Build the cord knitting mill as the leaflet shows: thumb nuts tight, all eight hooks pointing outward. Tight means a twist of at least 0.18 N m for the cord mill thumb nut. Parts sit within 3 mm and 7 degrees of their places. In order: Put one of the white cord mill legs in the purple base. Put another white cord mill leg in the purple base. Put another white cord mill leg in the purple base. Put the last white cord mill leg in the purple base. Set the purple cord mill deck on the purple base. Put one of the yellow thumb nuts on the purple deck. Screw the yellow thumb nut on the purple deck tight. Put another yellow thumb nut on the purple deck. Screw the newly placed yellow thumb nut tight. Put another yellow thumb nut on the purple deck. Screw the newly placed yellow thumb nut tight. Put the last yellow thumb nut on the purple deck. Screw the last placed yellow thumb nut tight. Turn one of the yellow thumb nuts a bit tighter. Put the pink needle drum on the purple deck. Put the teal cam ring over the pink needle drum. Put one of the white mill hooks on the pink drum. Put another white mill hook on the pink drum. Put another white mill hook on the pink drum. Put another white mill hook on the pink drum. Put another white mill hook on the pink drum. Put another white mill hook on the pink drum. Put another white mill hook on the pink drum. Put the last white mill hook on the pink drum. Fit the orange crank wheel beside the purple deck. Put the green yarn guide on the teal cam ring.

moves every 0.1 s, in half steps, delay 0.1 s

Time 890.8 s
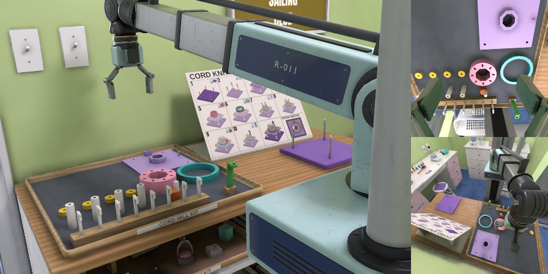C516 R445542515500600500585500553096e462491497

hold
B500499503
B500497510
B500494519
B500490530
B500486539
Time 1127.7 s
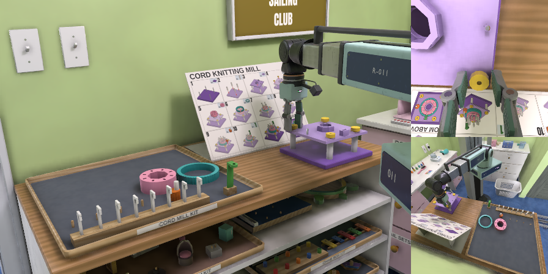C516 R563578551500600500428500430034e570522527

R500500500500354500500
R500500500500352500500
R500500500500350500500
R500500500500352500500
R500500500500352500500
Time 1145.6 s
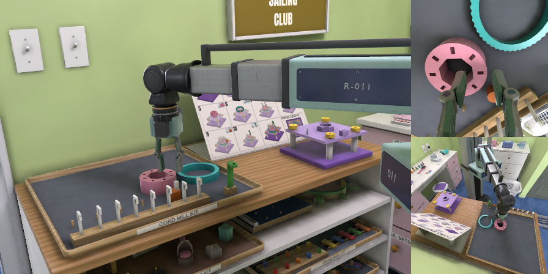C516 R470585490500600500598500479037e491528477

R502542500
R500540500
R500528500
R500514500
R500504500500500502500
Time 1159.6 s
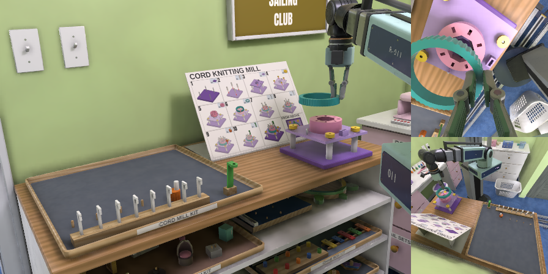C516 R594552536499600500589501454010e596501512

R513570506
R504550501
hold
hold
hold
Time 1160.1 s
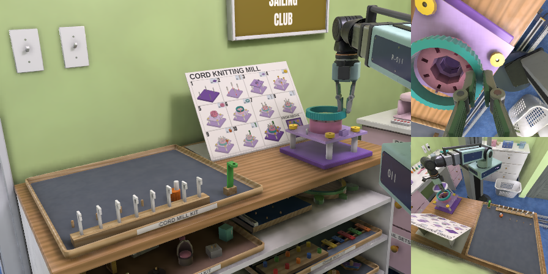C516 R598563538500600500589500454010e599510513

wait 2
R500502500
R500506500
R500510502
R500510502
R500512500
R500512500
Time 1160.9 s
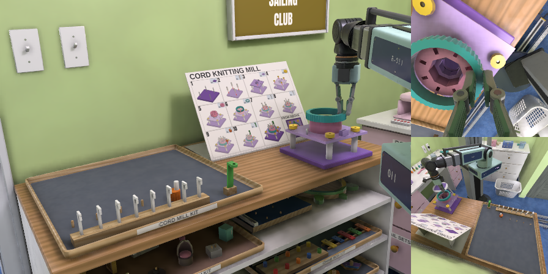C516 R598565538500600500589500454010e600512514

R500512500
R500512500
R500512500
R500512500
R500508500
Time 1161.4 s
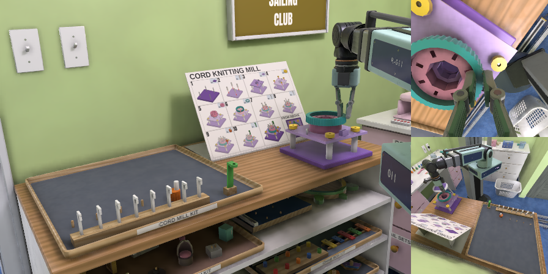C516 R598568538500600500589500454010e600513513

hold
hold
hold
R500500500500498500512
hold
hold
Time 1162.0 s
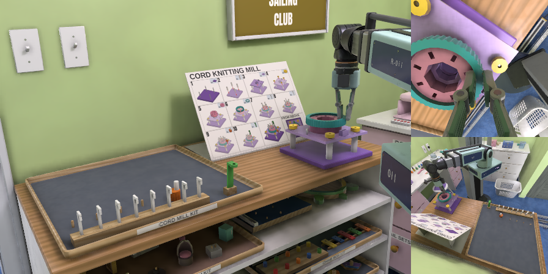C516 R598569538500600500589500454011e600514513

hold
hold
hold
R498480500
R493460497
R474444490500494500500
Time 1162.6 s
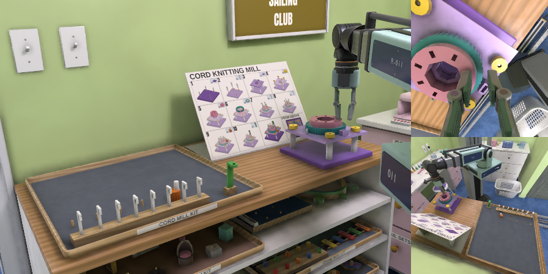C516 R598567538500600500589500455023e600514513

R450444477500488500500
R416462462500480500500
R389486448498472500500
R369502436498468500500
R360510430498464500500
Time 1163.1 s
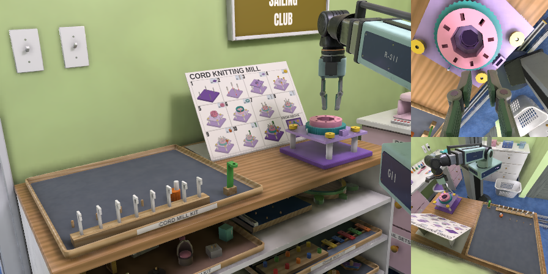C516 R581559531500600500595500468023e585507507

R358512426500464502500
R357512422500462502500
R358512418500462502500
R360512416500462502500
R362512413498464502500
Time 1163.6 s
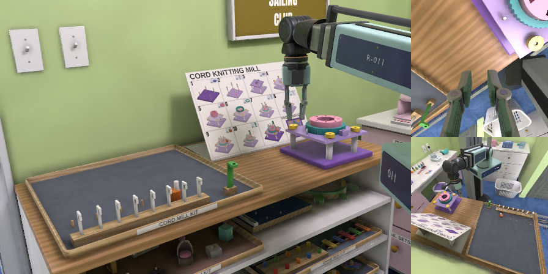C516 R554561516501600500600499491023e567509495

R366512411498464502500
R367512406498464502500
R368512402500462502500
R370512400500462502500
R372512398498462502500
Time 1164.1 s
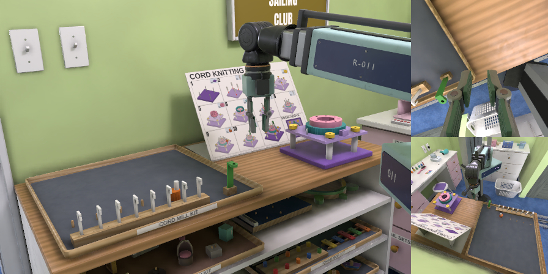C516 R527564498500600500598500518023e545510480

R375512395498462500500
R377512393498464500500
R381512394498464502500
R390514397498466502500
R408530412498470502500
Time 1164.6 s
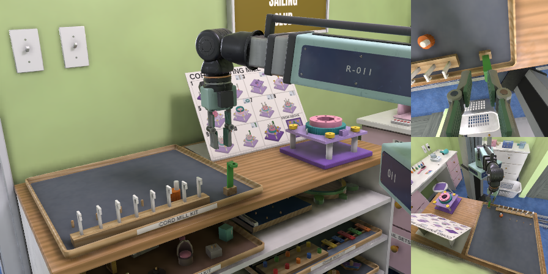C516 R501566476501600500590499543023e523512464

R429546430500478502500
R455556456498486502500
R476550477
R491534493498498500500
hold
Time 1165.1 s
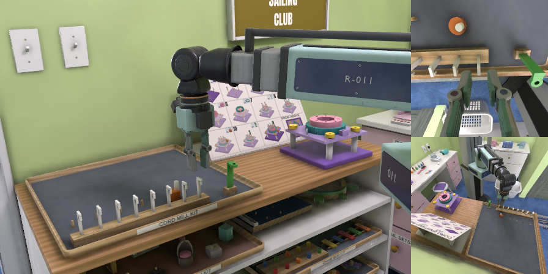C516 R490575465500600500584500554023e512519453

R500506500500500500500
hold
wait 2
R500500500500500500491
hold
hold
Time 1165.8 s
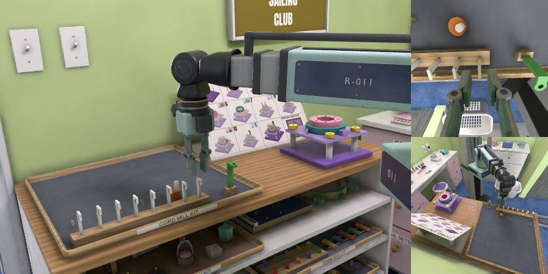C516 R490576465500600500584500554023e512521453

hold
R500502500
R500518500500504500500
R500536498500506500500
R500548498500506500500
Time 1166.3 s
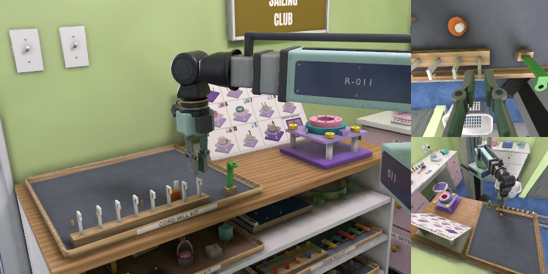C516 R490577464500600500584500554014e512521453

R502550498
R502534500
hold
hold
hold
